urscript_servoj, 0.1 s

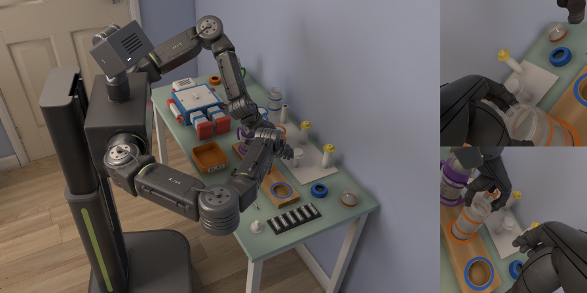R joints 99 46 -97 109 86 -51 16, 520 -86 202, 0 0 -100, 65 76 0, 80, tips 13 -7 104, 18 85 105, 3 85 105, -11 86 102, -24 84 88. L joints 116 22 -127 112 62 -62 107, 523 66 144, 0 0 -100, -99 -13 0, 39, tips 13 -13 104, 20 -65 105, 5 -64 105, -9 -35 47, -18 -35 43. Torso joints 650. Base. Camera 241 -1026 1147, 8 74 -67, 99 -10 0
servoj([1.7241, 0.8049, -1.7004, 1.8980, 1.4941, -0.8875, 0.2790]) # right
rq_move(1) # right
set_thumb([0.013, -0.007, 0.104]) # right
set_index([0.018, 0.085, 0.105]) # right
set_middle([0.003, 0.085, 0.105]) # right
set_ring([-0.011, 0.086, 0.102]) # right
set_little([-0.024, 0.084, 0.088]) # right
servoj([2.0163, 0.3900, -2.2168, 1.9574, 1.0742, -1.0845, 1.8760]) # left
rq_move(131) # left
set_thumb([0.013, -0.013, 0.104]) # left
set_index([0.020, -0.065, 0.105]) # left
set_middle([0.005, -0.064, 0.105]) # left
set_ring([-0.009, -0.035, 0.047]) # left
set_little([-0.018, -0.035, 0.043]) # left
set_torso([0.650])
set_base([0.000, 0.000, 0.0000])

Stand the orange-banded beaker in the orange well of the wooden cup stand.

servoj([1.7236, 0.8054, -1.7009, 1.8987, 1.4932, -0.8869, 0.2794]) # right
set_index([0.018, 0.085, 0.106]) # right
set_little([-0.023, 0.085, 0.088]) # right
servoj([1.9623, 0.3947, -2.2069, 1.9511, 1.0227, -1.0995, 1.8935]) # left
rq_move(178) # left
set_thumb([0.014, -0.029, 0.102]) # left
set_index([0.019, -0.058, 0.104]) # left
set_middle([0.005, -0.056, 0.103]) # left
set_ring([-0.009, -0.036, 0.047]) # left
set_base([0.000, 0.000, 0.0003])
